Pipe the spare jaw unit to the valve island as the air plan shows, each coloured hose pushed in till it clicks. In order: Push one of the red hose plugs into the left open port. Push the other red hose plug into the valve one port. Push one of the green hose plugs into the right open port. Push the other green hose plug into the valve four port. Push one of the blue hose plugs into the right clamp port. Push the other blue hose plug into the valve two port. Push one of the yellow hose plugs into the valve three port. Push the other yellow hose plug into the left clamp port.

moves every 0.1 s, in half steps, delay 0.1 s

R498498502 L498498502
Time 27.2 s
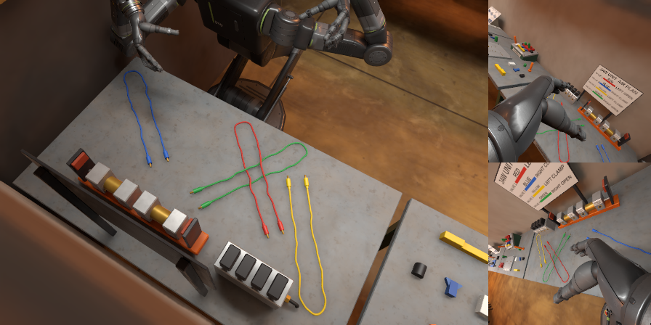C564 R446702442590530468457542420096t515488623i521606624m504606625r487607622l472604602e395751500 L552674438419531451453515587096t515512623i521394624m504394625r487393622l472396602e622729474

Rm500498500
Ri498500500m500481499r500489501l500498501
Ri496500500m500456485r500458494l502476507
Ri495500500m502444462r502436467l506446496
Rm502458456r503448447l507438468
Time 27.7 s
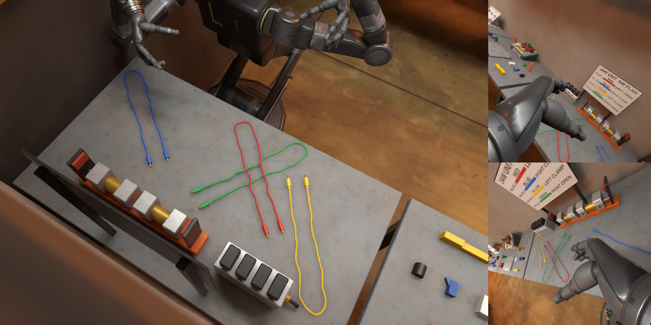C564 R446702442590530468457542420081t515488623i517606624m504562610r488564614l474578609e395750500 L553674439419531451453515587096t515512623i521394624m504394625r487393622l472396602e622729474

Ri498500500m502481468r502475456l504461454
R498500500l502488462
Rm500499494l500500484
Rm500500495r500501495l501500495
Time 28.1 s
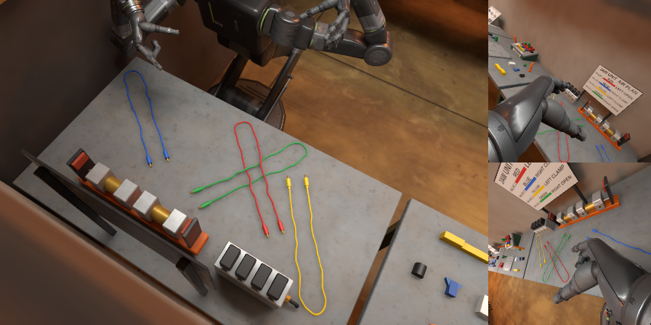C564 R446702442590530468457542420071t515488623i516605624m506543578r490539571l479539562e395751500 L553674439419531451453515587096t515512623i521394624m504394625r487393622l472396602e622729474

Lm500502500
Li498500500m500519499r500511501l500502501
Rl500501499 Li496500500m500544485r500542494l502524507
Li495500500m502556462r502564467l506554496
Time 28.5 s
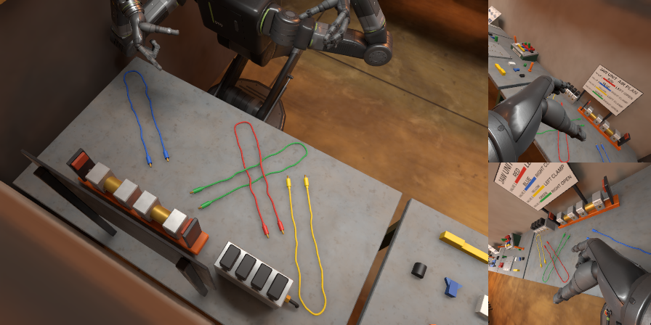C564 R446702442590530468457542420072t515488623i516605624m506544574r490540567l479539560e395751500 L553674439419531451453515587092t515512623i519394624m504415623r487409622l472402605e622729474

Lm502542456r503552448l507562468
Li498500500m502519468r502525456l504539454
Ll502512462
Lm500501494r500500495
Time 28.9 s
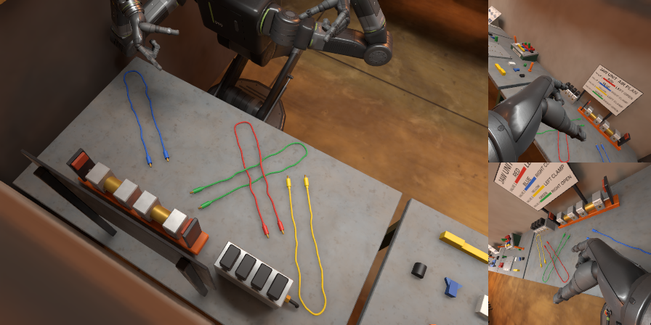C564 R446702442590530468457542420072t515488623i516605624m506544574r490540566l479539560e395751500 L553674439419531451453515587071t515512623i516395624m506457579r490461571l478462565e622729474

Lm500500495r500499495l501499494
R498492502 L498492502e503494512
R501476504498500500500e495474513 L499478506l500500499e511484539
R501458506e491452525 L502462508498500500500e515466558
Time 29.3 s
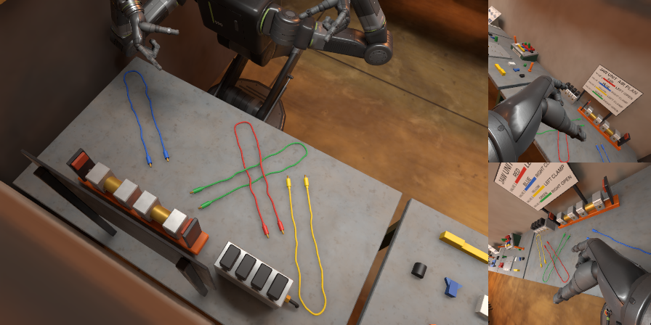C564 R446700442590530468457542420072t515488623i516605624m506544574r490540566l479539560e395748501 L553673439419531451453515587072t515512623i516395624m506457574r490460567l479461559e623727477

R500446508e492438527 L502448508e518450560
R499440506e497434521 L501440506e515438550
R496446501e497438521 L498444502e513442538
R496500501 L498496509e498510490 B500500500
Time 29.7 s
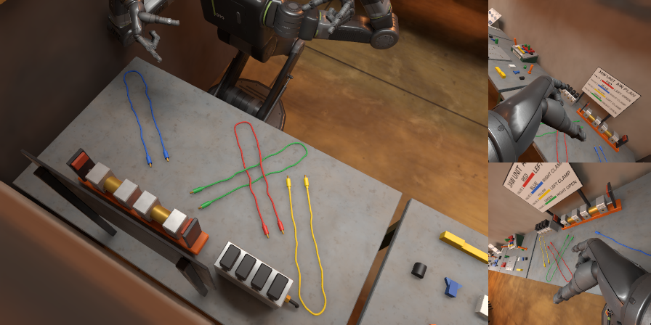C564 R448695443590530468457541420072t515488623i516605624m506544574r490540566l479539560e394742504 L553668437419533451453515587072t515512623i516395624m506457574r490460567l479461560e625719487

hold
hold
hold
hold
hold
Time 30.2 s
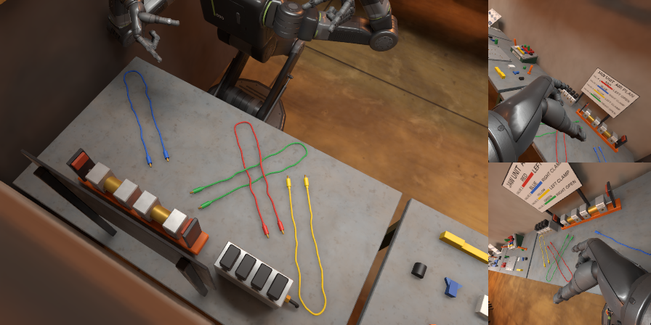C564 R448694443590530468457541420072t515488623i516605624m506544574r490540566l479539560e394741504 L554667439419531450453516587072t515512623i516395624m506457574r490460567l479461560e625721484

L491496498500502498500
L487494495497504497500
L479490490497506495500e501492494
L474486485495510495500e500492490
L465482481492514494500e498486484
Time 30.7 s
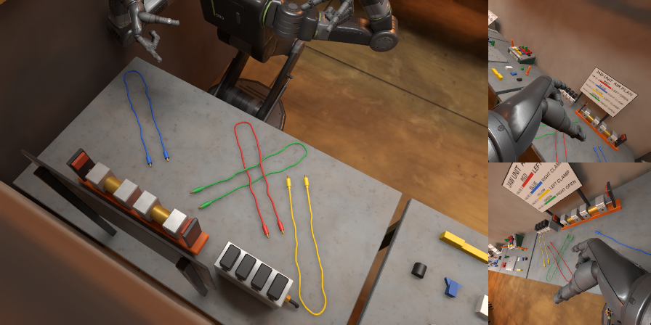C564 R448694443590530468457541420072t515488623i516605624m506544574r490540566l479539560e394741504 L551666438418532453456518588072t515512623i516395624m506457574r490460567l479461560e625719483

L458480477490518490500e497484476
L451480472487520489500e496482474
R496500501 L443480468485522489500e492480467
L436478463483524489500e491478461
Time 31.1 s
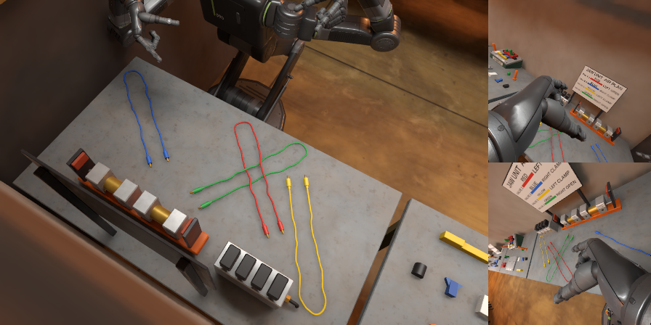C564 R448694443590530468457541420072t515488623i516605624m506544574r490540566l479539560e394741504 L543663433415534461470528591072t515512623i516395624m506457574r490460567l479461560e624715477

L431480460481526488500e490482455
L425484458479530488500e485482452
L419490453479530490500e483482451
L417494449478530493500e480486447
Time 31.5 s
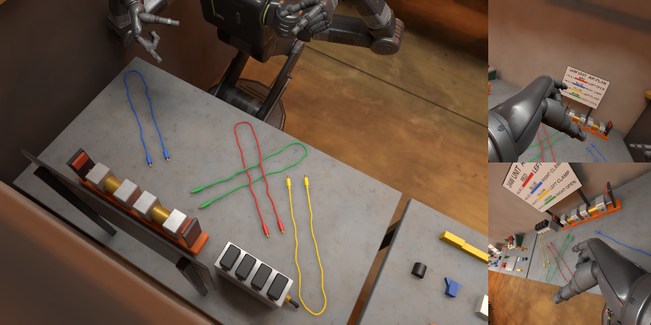C564 R448694443590530468457541420072t515488623i516605624m506544574r490540566l479539560e394741504 L529660425411537474491541591072t515512623i516395624m506457574r490460567l479461560e620711466

L414502446474532496500e477494446
L411510444473532498500e472500441
L411520440472530502500e470506441
L411532440470528505500e468514442
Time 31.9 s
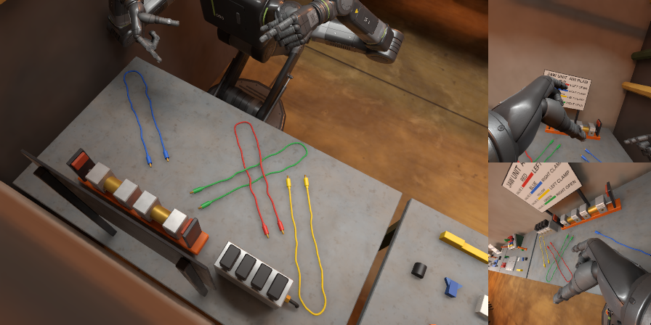C564 R448694443590530468457541420072t515488623i516605624m506544574r490540566l479539560e394741504 L512661414408537487512557582072t515512623i516395624m506457574r490460567l479461560e614711453

L414544439469524507500
L419556441470520511500
L425570441471516515500e463542453
Re499500496 L434578445465510516500e461556456
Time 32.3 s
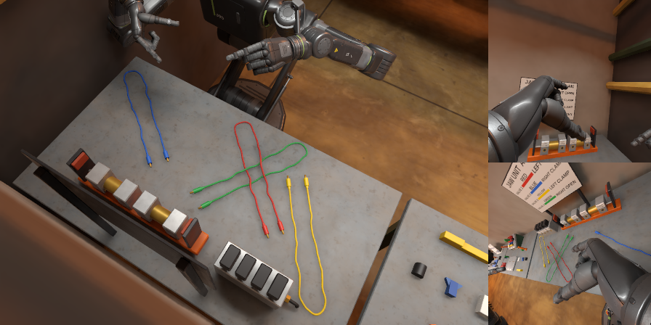C564 R447694443590530468457541420072t515488623i516605624m506544574r490540566l479539560e394741504 L495671401405530496520573565072t515512623i516395624m506457574r490460567l479461560e607717441

L440578446446500516500e458570458
L451556454419486514500e454568461
L456528471400476510500e448560463
L459502489393470506500e444550463
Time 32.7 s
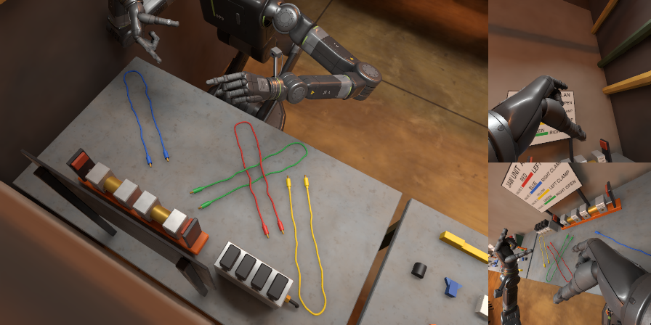C564 R447694442590530468457542420072t515488623i516605624m506544574r490540566l479539560e394741504 L484685390403516483511596527072t515512623i516395624m506457574r490460567l479461560e597730433

L454492504388468503500e443536464
L448492516388466503500e443528466
L445494527386466503500
L439496537386468503500
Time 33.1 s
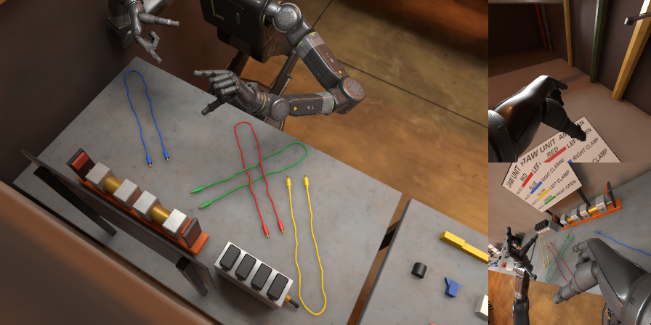C564 R448694442590530468457542420072t515488623i516605624m506544574r490540566l479539560e394741504 L475683389410489458511588453072t515512623i516395624m506457574r490460567l479461560e585737425

L434500544386472505500
L431508550387474507500
L429516557387478507500e437496473
L426524562387482509500e439488475
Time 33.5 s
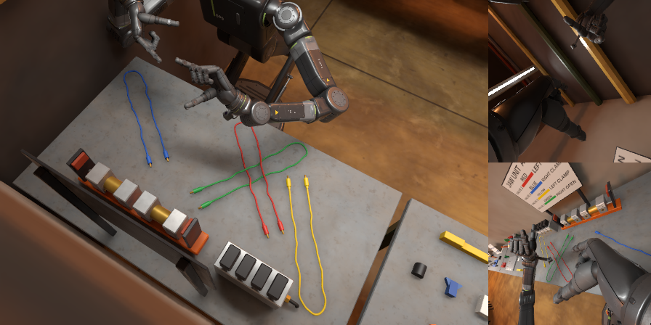C564 R448694442590530468457542420072t515488623i516605624m506544574r490540566l479539560e394741504 L462683398420451465523529407072t515512623i516395624m506457574r490460567l479461560e571739419

L426532564389488509500
L427542566391492508500
L430548563395498507500
L434556560397502507500
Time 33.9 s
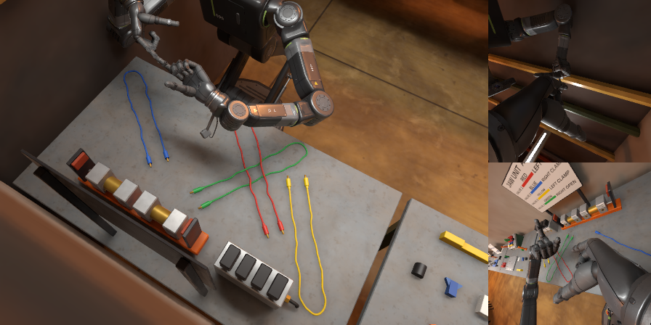C564 R448694442590530468457542420072t515488623i516605624m506544574r490540566l479539560e394741504 L448690412426433506531458415072t515512623i516395624m506457574r490460567l479461560e558736415

L439562555401506506500
L443568548405512505500
L449568538410516502500
L456570531414518501500
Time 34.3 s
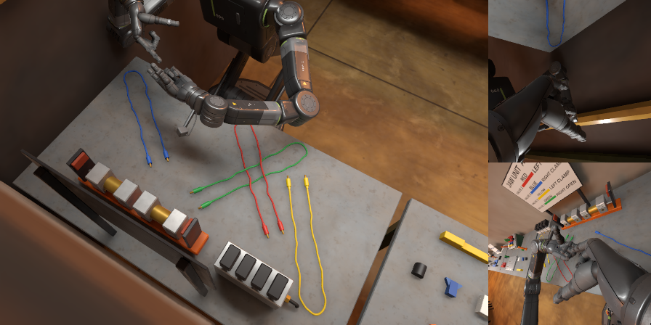C564 R448694442590530468457542420072t515488623i516605624m506544574r490540566l479539560e394741504 L436705424432450553531414459072t515512623i516394624m506457574r490460567l479461560e545732413

L464566523420518500500
L469564515425520496500
L475558508431520495500e457476500
L478556503437522494500e459480501
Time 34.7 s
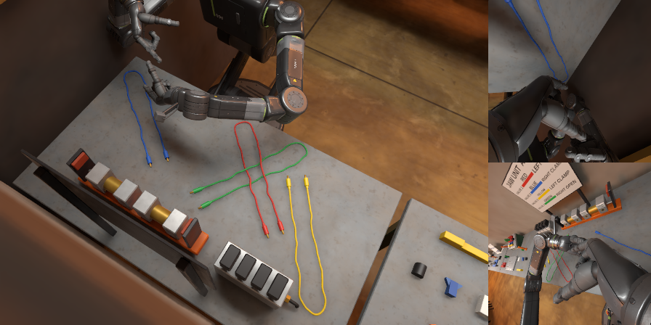C564 R448694442590530468457542420072t515488623i516605624m506544574r490540566l479539560e394741504 L429720429441488580529405507072t515512623i516394624m506457574r490460567l479461560e536726412

L484552500442522491500e462480503
L487546497448520489500e466480504
L491538496455518490500e472484504
L495534495463516490500e476486503
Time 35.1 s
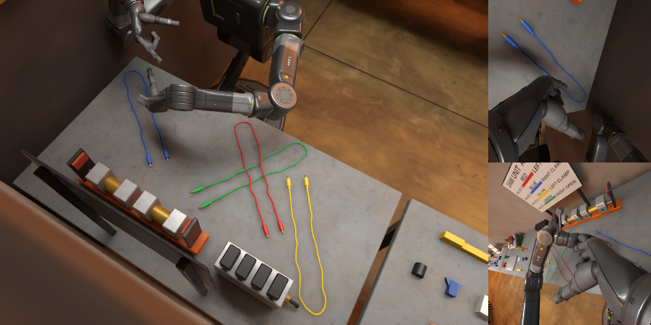C564 R448694442590530468457542420072t515488623i516605624m506544574r490540566l479539560e394741504 L427732428455524586527412539072t515512623i516394624m506457574r490460567l479461560e529722413

L497528495469516491500e478488503
L497522495473514492500e482490504
L497516495478510493500e486492503
L498508498485506495500
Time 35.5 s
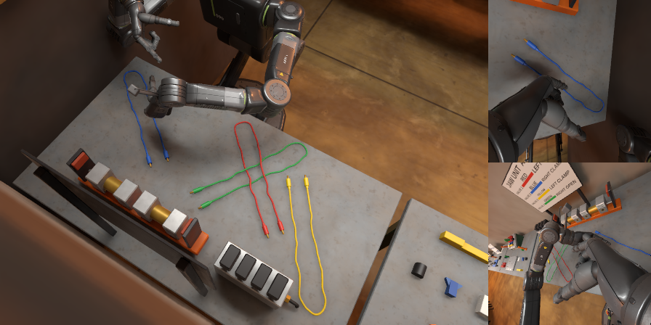C564 R448694442590530468457542420072t515488623i516605624m506544574r490540566l479539560e394741504 L427739426466544583528420554072t515512623i516394624m506457574r490460567l479461560e525720414

L498504500
L498500502498502498500
hold
hold
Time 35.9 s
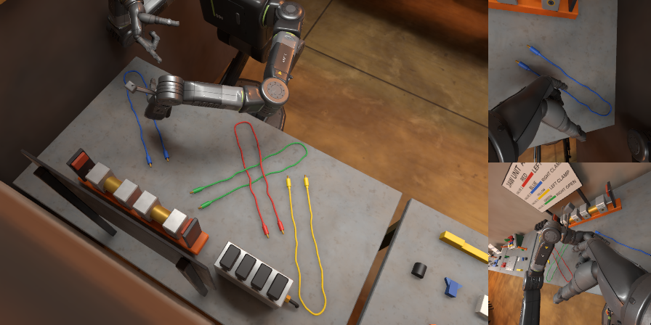C564 R448694442590530468457542420072t515488623i516605624m506544574r490540566l479539560e394741504 L428740425469549582528422557072t515512623i516394624m506457574r490460567l479461560e524720414

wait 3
L495498505
L495496505
hold
hold
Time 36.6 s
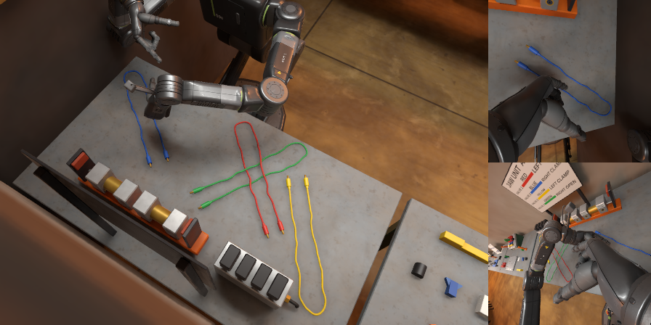C564 R448694442590530468457542420072t515488623i516605624m506544574r490540566l479539560e394741504 L427740426469549582528422557072t515512623i516394624m506457574r490460567l479461560e524720414

hold
R493500497500504508500t500505501i500496501 L513492495491500498500t500495501i500504501
R490504490502510516500t500510501i500490501 L532482487481502496500t500490501i500510501
R486504485504518526500t500511501i500489501e484458502 L548472477472504494500t500489501i500511501
R497500505500500500500t500511500i499487497 L488502511504500501500t500489500i499513497
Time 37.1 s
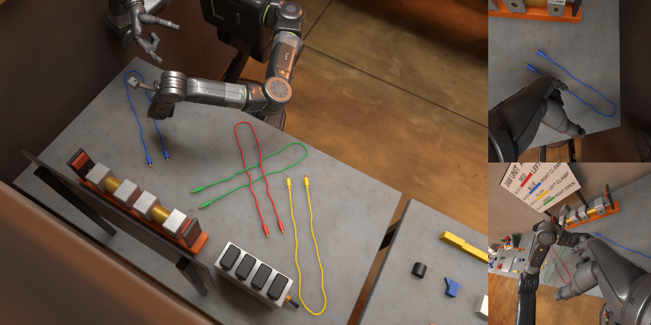C564 R447695441588533467455540420058t515497624i516596625m506544574r490540566l479539560e394740504 L433738422471558576527429565058t515503624i516404625m506457574r490460567l479461560e528716413

Rt500511495i499487489 L468514520t500489495i499513489
Rt500512488i501486483 Lt500488488i501514483
Rt500512483i501489486 Lt500488483i501511486
Rt501509487i502490493 Lt501491487i502510493
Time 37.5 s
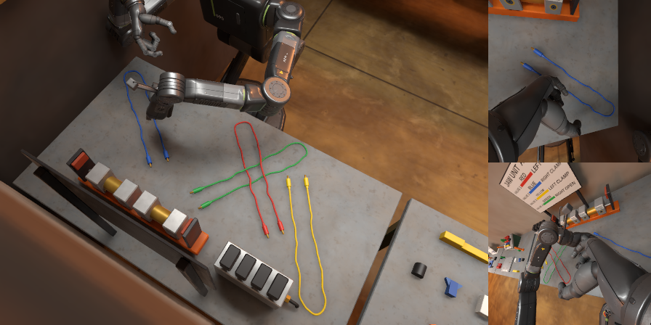C564 R448695442588533467455540420034t516512614i516578609m506544574r490540566l479539560e394740504 L429739424469552580527425560034t516488614i516422609m506457574r490460567l479461560e525718414

R497498505t501511492i501490498 Lt501489492i501510498
Rt501510497i501495499e512506489 Lt501490497i501505499
Rt500505499e519508483 Lt500495499
Rt499499499i500498499m500500498r500500498l500500499e521510483 Lt499501499i500502499m500500498r500500498l500500499
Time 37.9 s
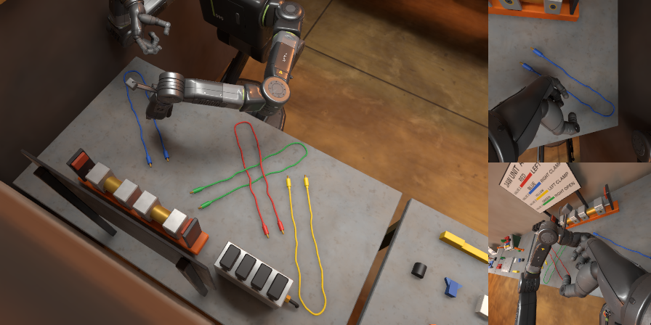C564 R446695442588533467455541421018t517523606i517570607m506543574r490540566l479539560e395741502 L428740425470552580527424560018t517477606i517430607m506457574r490460567l479461560e525719414

Rt500497500m500500497r500500497l500500497 Lm500500497r500500497l500500497
Ri500497500m500500497r500500497 Lt500502500m500500497l501500497
Rm500500497r500500497l501500497 Li500502500m500500497r500500497
Rt500501500i500498500m500500497r500501498l501501498 Lm500500497l500499498
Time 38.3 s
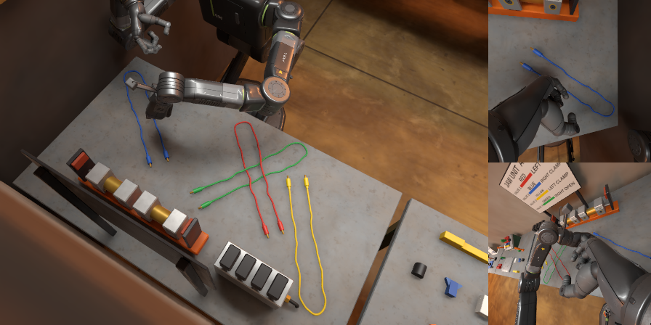C564 R447695442588533467455540420020t517520606i517567607m506544571r490540563l478539557e397742501 L429739425469552580527425560020t516479606i517432607m506457571r490460563l479461557e526719414

Rt500505499i501496499r500501498 Lt501495499i501505499r500499498
Rt500502500i500501501m500500505r500500504l500499504 Lt501498500i500499501m500500505r500500503l500500503
Rt500502500i500499500m500500505l500499504 Lt500498500i500500501r500500504 B502504502
Rt500502501i499503501r500500502l500500502 Lt501492498i501505498m500500502r500500501l501501502 B505512505
